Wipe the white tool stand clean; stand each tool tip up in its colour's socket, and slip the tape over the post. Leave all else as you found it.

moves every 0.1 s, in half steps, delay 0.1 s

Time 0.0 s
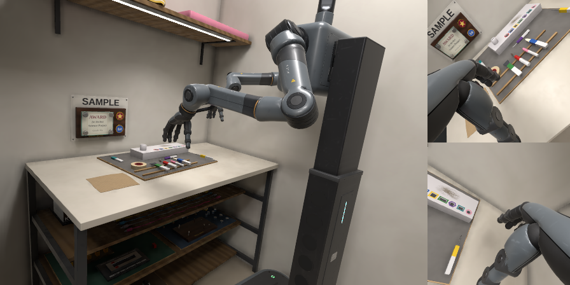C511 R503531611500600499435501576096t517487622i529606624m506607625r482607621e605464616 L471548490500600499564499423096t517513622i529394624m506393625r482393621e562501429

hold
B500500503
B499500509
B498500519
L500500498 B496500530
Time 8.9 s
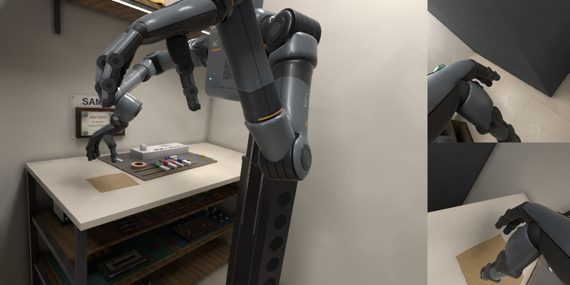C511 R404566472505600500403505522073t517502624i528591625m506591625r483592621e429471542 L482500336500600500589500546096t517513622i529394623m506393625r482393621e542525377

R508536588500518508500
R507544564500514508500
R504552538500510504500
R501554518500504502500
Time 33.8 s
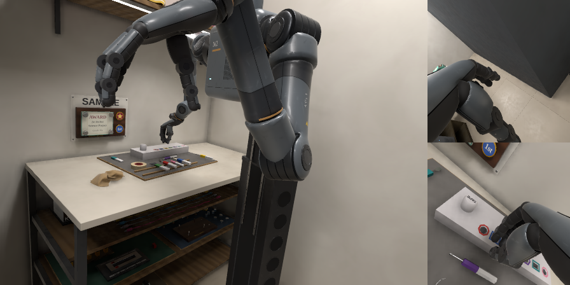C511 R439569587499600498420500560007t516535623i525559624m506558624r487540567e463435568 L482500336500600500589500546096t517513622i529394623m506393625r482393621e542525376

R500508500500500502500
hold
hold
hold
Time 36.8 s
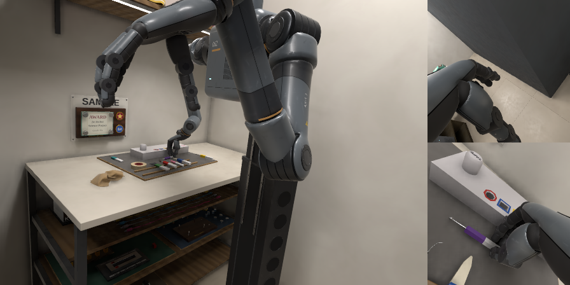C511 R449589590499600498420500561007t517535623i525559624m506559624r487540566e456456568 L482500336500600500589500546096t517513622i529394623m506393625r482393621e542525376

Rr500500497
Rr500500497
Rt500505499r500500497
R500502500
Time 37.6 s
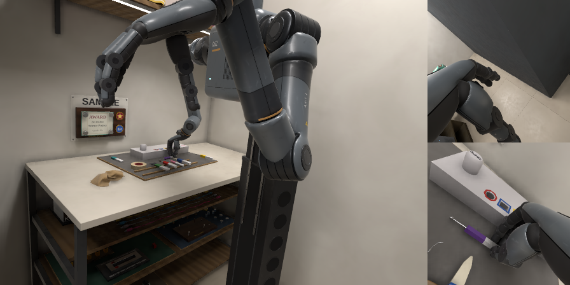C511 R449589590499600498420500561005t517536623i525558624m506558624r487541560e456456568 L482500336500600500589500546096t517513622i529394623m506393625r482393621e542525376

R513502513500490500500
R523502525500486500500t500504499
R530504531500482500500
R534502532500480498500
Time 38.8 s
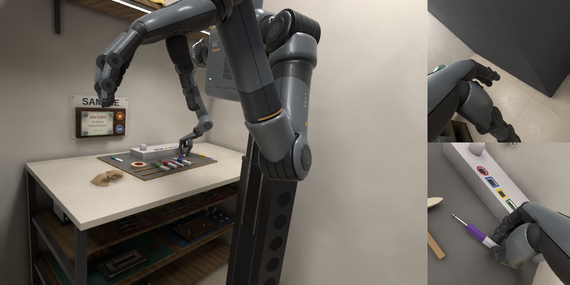C511 R465589607500600497404500526005t517536623i525559624m506557624r487542559e460468570 L482500336500600500589500546096t517513622i529394623m506393625r482393621e542525376

R532502530500478500500
R525504527500476500500
R519504519500474500500
R512502509500470498500
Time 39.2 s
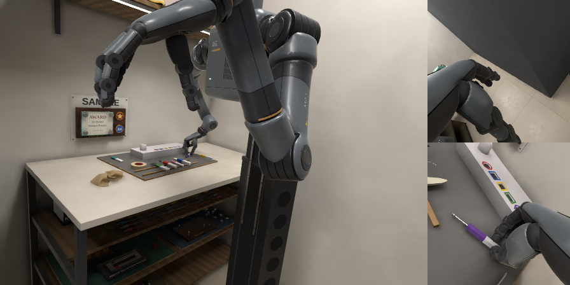C511 R470589613499600498400500510005t517537623i525559624m506558624r487542558e464475571 L482500335500600500589500546096t517513622i529394623m506393625r482393621e542525376

R508502502500468498500
R506504500500466500500
R508502496500466500500t499503499
R515502489500470500500r500500501
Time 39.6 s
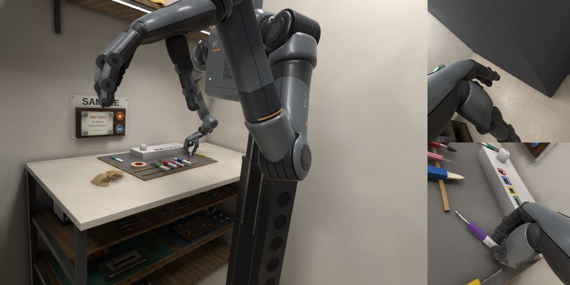C511 R472589614500600497401500486005t517537623i525559624m506557624r487542558e467479570 L482500336500600500589500546096t517513622i529394623m506393625r482393621e542525376

R523502483500474500500
R531502476500478500500
R535502472500480500500
R537502472500480500500
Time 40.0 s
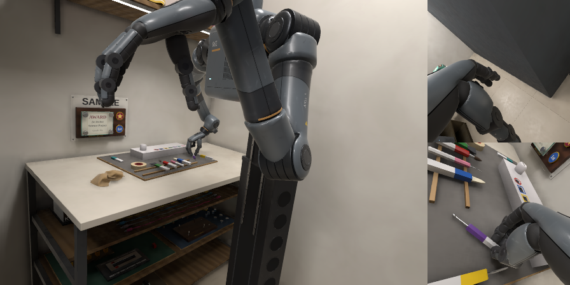C511 R477589610501600498405500468005t516537623i525559624m506557624r487542559e468481570 L482500336500600500589500546096t517513622i529394623m506393625r482393621e542525376

R537502472500480500500
R537502472500480500500
R537502472500480500500
R537502472498480498500
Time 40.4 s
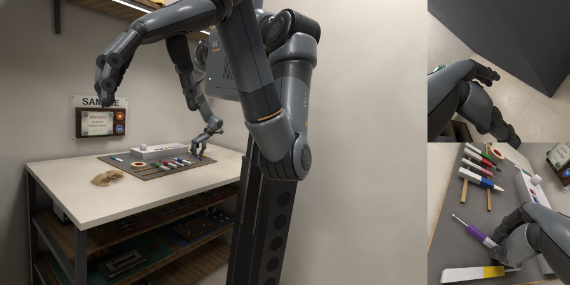C511 R485589604500600498411500454005t516536623i525559624m506557624r487542559e469482570 L482500336500600500589500546096t517513622i529394623m506393625r482393621e542525376

R537502472498480500500
R537502472500480500500
R537502472500480500500
R537502472500480500500
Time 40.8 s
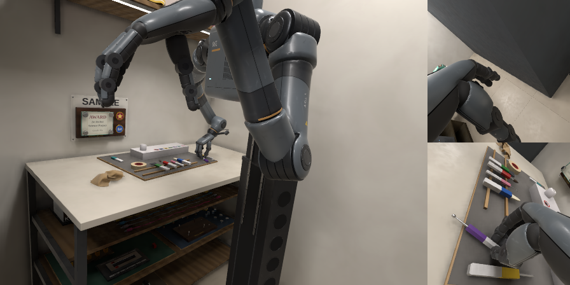C511 R492589599501600498419500442005t516536623i525559624m506557624r487542559e470483570 L482500336500600500589500546096t517513622i529394623m506393625r482393621e542525376

R535502472500482498500
R527502479500486498500
R517502485498490500500
R510502492
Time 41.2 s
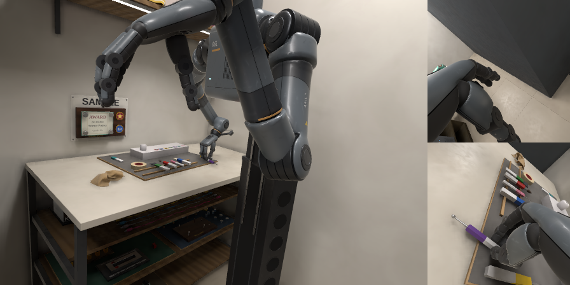C511 R498589594501600499426500432005t516536623i525558624m506557624r487542559e469483570 L482500336500600500589500546096t517513622i529394623m506393625r482393621e542525376

hold
hold
R504496498e506482508
R502488498t501503500i500499500m500499500e513462517
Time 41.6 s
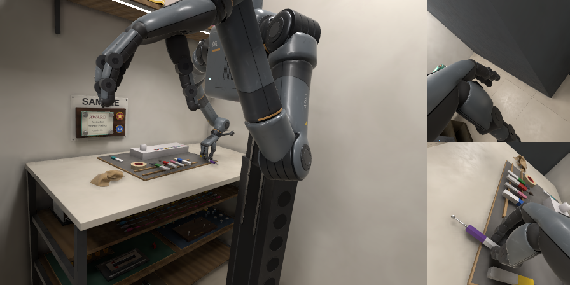C511 R499589593501600498427499431005t516536623i525558624m506557624r487542559e470484570 L482500336500600500589500546096t517513622i529394623m506393625r482393621e542525376

R500476500502504500500t500501500e507452518
R498466500502510498500t500498500i500501500m500501500e499450514
R498464496500526496500t500492500i501507500m500507500r500499503
R498468496502544492500t500490501i501509501m500510501r500499505
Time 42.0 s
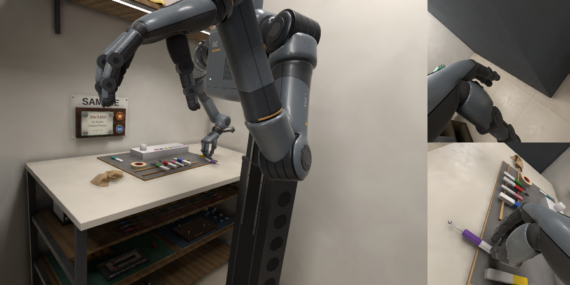C511 R500583593502600499423501436005t516537623i525558624m506557624r487542559e471475573 L482500336500600500589500546096t517513622i529394623m506393625r482393621e542525376

R498474496502560490500t500492501r500499505
R498480496504568490500r500499504
R498484496504572490500t501498500r500499503
R498484496504574490500i500501500r500500502
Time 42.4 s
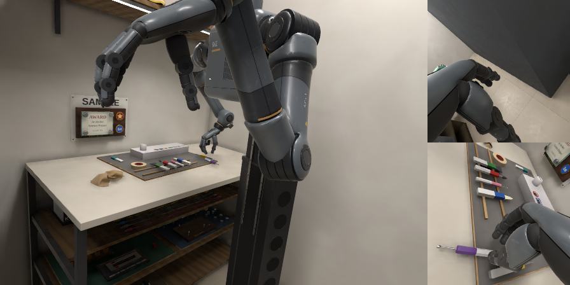C511 R499578592509600498403509476022t516528624i525566625m506566625r487540565e470465574 L482500336500600500589500546096t517513622i529394623m506393625r482393621e542525376

R498486496504574492500
R496488496504574492500t500499500
R496490498504574494500
R494492498502574494500
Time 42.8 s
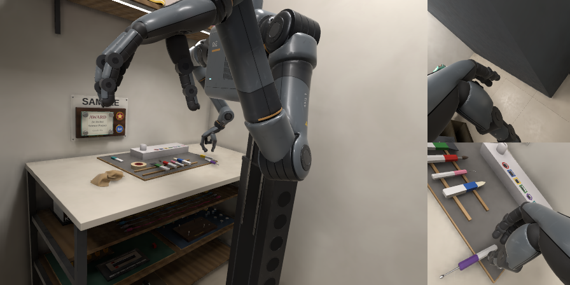C511 R499575592514599494406515531023t517527624i525567625m506567625r487540566e468457574 L482500336500600500589500546096t517513622i529394623m506393625r482393621e542525376

R496494498502574494500
R494496498502574494500
R496498500502574494500
R498498500500574494500
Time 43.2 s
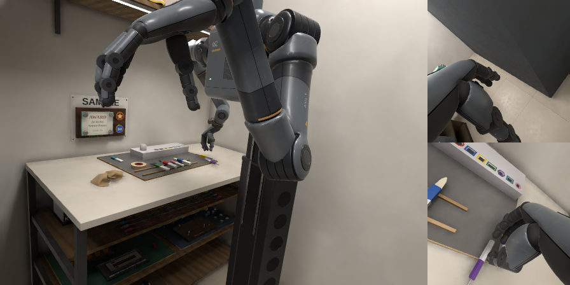C511 R498574591513598487438518577024t517527624i525567625m506567625r487540566e466450573 L482500336500600500589500546096t517513622i529394623m506393625r482393621e542525376

R500500498500574494500
R500502498500574494500
R502502498498574494500
R502502498498576492500
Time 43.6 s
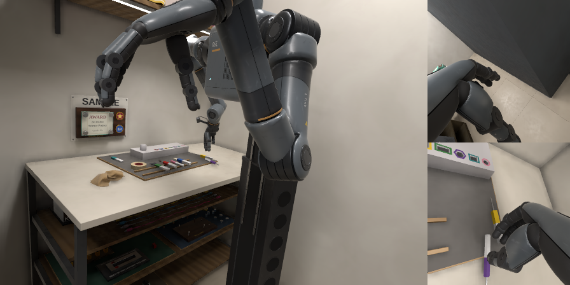C511 R498574590508598480490521597024t517527624i525567625m506567625r487540566e464444571 L482500336500600500589500546096t517513622i529394623m506393625r482393621e542525376

R504502498498576492500
R506502496498576492500
R506500496496574492500
R506500496496570494500
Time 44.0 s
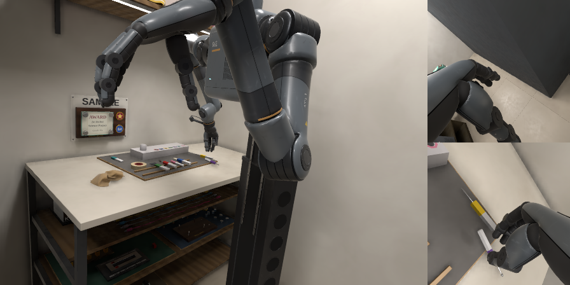C511 R498575589501597475546522586024t517527624i525567625m506567625r487540566e463440569 L482500336500600500589500546096t517513622i529394623m506393625r482393621e542525376

R506498496498558496500
R504498496498544496500
R502498498498536496500
R504500496498538498500
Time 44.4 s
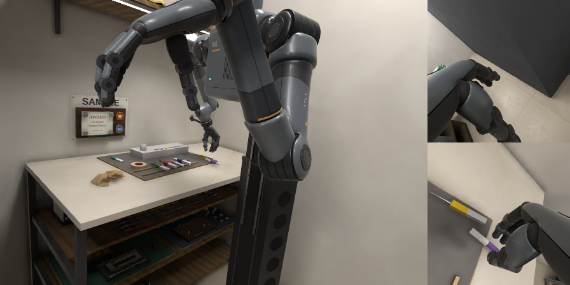C511 R499574588494597475577521561024t517527624i525567625m506567625r487540566e463438569 L482500336500600500589500546096t517513622i529394623m506393625r482393621e542525376

R506498494498552498500
R508496492496566496500
R506494492496572496500
R504496492498574496500
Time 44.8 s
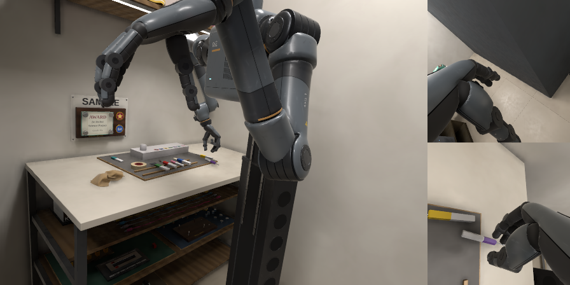C511 R500574587486596477595519523024t517527624i525567625m506567625r487540566e463438569 L482500336500600500589500546096t517513622i529394623m506393625r482393621e542525376

R502496492498574496500
R502494492498574496500
R504494494498572498500
R504494492500572498500
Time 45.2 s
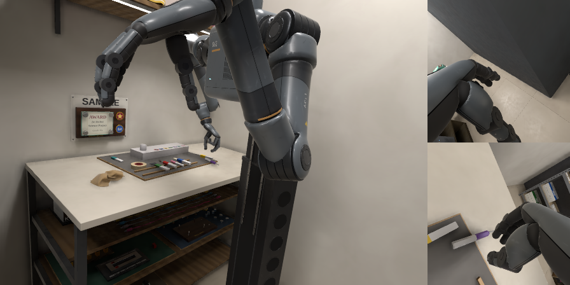C511 R500573585478597486594517469024t517527624i525567625m506567625r487540566e463440569 L482500336500600500589500546096t517513622i529394623m506393625r482393621e542525376

R502494492500574498500
R502494494498574498500
R502496494498572498500
R500496492498572498500
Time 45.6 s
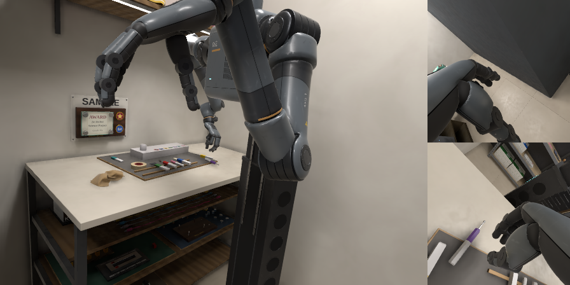C511 R500572584475597498563515424024t517527624i525567625m506567625r487540566e464442570 L482500336500600500589500546096t517513622i529394623m506393625r482393621e542525376

R500496490498574498500
R502496490498574500500
R502494490496572500500
R500494492496572500500
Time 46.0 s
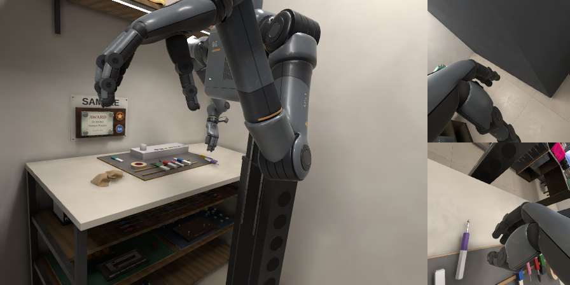C511 R500571583479597509514513402024t517527624i525567625m506567625r487540566e465445572 L482500336500600500589500546096t517513622i529394623m506393625r482393621e542525376

R500494490494574502500
R500492490494574502500
R502492490492574502500
R504492492492572504500
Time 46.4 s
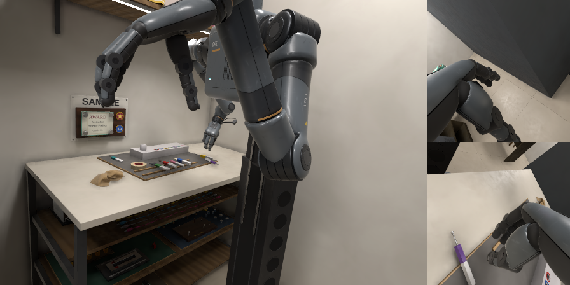C511 R500569581485598515459508409024t517527624i525567625m506567625r487540566e466448573 L482500336500600500589500546096t517513622i529394623m506393625r482393621e542525376

R504494496492568506500
R506500498494562506500
R508514502496546504500
R510526504496528502500
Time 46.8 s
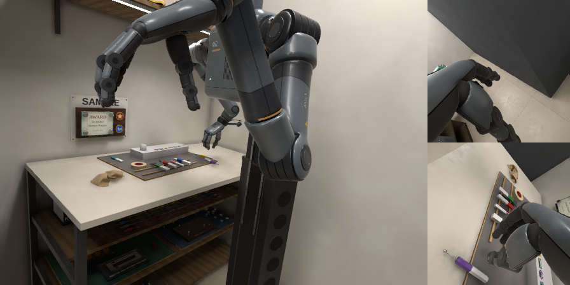C511 R501569580490598516421501439024t517527624i525567625m506567625r487540566e468453574 L482500336500600500589500546096t517513622i529394623m506393625r482393621e542525376

R508528504498512502500
R504522502
R502512502
hold
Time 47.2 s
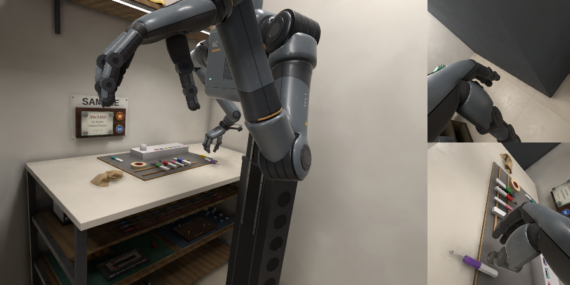C511 R503574581490598515416500446024t517527624i525567625m506567625r487540566e471459575 L482500336500600500589500546096t517513622i529394623m506393625r482393621e542525376

hold
R504508502500498498500
R510520506498494498500e512514503
R519536511496488496500
R523546515494484496500
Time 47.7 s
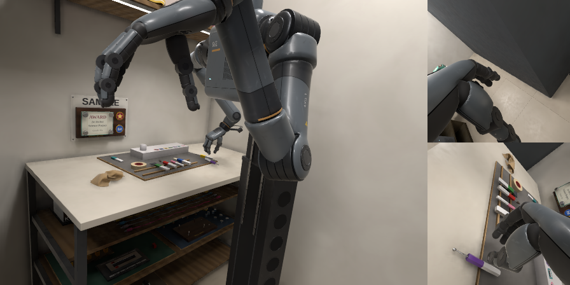C511 R504576582490598515417500444024t517527624i525567625m506567625r487540566e472461576 L482500335500600500589500546096t517513622i529394623m506393625r482393621e542525376

R517546511496486498500
R510538508498492498500
R506532504
R502526500
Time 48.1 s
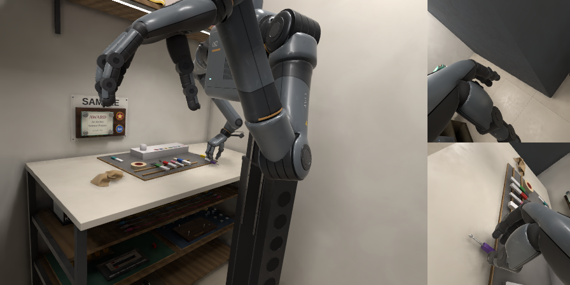C511 R508585584491599510423500436024t517527624i525567625m506567625r487540566e477469576 L482500336500600500589500546096t517513622i529394623m506393625r482393621e542525376

R500520500
R498512500
R500506500
hold
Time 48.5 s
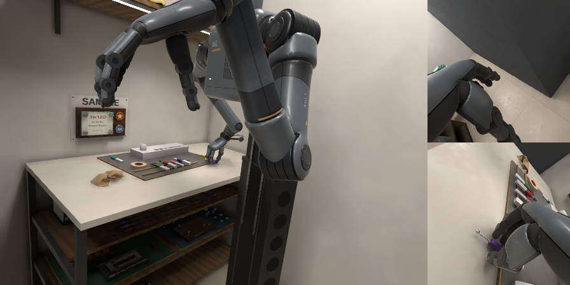C511 R508590584491599511423500436024t517527624i525567625m506567625r487540566e478473576 L482500336500600500589500546096t517513622i529394623m506393625r482393621e542525376

hold
hold
R500500500t500505500i499494500m500495500
hold
Rt500505500i499494500m500494500
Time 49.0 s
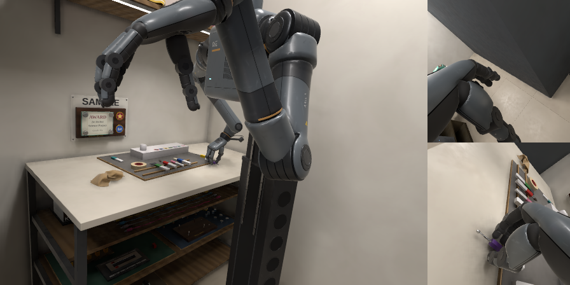C511 R508590584491599511423500436022t517527624i525566625m506566625r487540566e478473576 L482500336500600500589500546096t517513622i529394623m506393625r482393621e542525376

Rt500504500i499494500m500494500
Rt500504500i499494500m500494500
Rt500501499i500498499m500499499
Rt501507498i500497498m500498498r500500499
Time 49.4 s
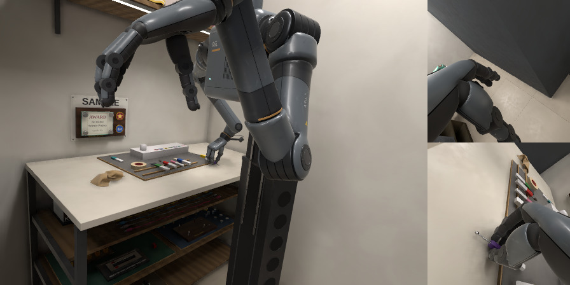C511 R508590584491599511423500436012t517531624i525559626m506559626r487540566e478473576 L482500336500600500589500546096t517513622i529394623m506393625r482393621e542525376

Rt501513496i500496498m500496497r500500497
Rt501515496i500494498m500494498
Rt501513496r500500497
Rt501513496i499493498m500494498r500500497
